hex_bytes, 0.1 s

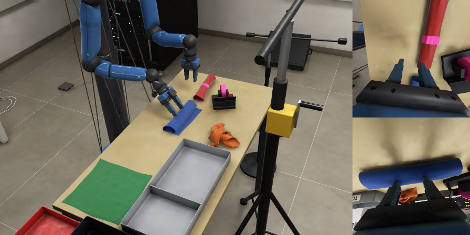R -55 1112 1531, 55 79 -28, 46 0 89, 60. L 21 1058 1754, -1 100 0, 89 1 -46, 40. Base. Camera 1165, -4 60 80, 100 6 0

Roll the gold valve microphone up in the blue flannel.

7D07FF8108008008005CC80080080080080080092E800800800
